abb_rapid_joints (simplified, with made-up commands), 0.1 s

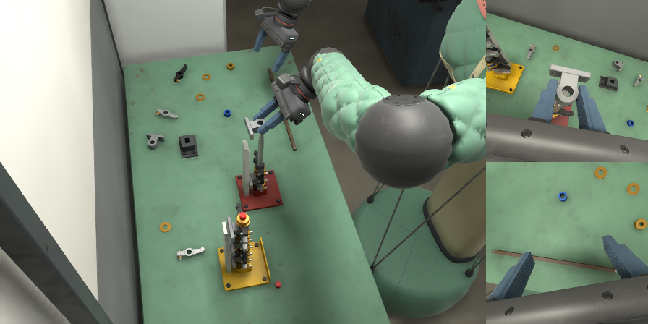R joints 67 78 -98 133 45 -53 -131, 561 -354 941, 40 14 -91, 34 -94 0, 94. L joints 106 20 -126 128 39 -79 -54, 662 -3 1069, 72 5 -69, 6 -100 0, 27. Torso joints 820. Base. Camera 856 729 1981, -12 -56 -82, -98 20 0
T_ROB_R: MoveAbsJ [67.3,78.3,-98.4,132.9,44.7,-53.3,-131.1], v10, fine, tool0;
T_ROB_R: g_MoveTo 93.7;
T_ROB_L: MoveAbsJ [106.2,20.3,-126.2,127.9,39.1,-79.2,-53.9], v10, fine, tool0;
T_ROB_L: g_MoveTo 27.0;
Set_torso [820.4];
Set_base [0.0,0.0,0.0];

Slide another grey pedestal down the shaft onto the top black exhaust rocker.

T_ROB_R: MoveAbsJ [67.3,78.3,-98.4,132.8,44.8,-53.3,-131.2], v10, fine, tool0;
T_ROB_L: MoveAbsJ [106.3,21.1,-127.0,129.1,36.7,-77.3,-55.5], v60, fine, tool0;
T_ROB_L: g_MoveTo 19.1;
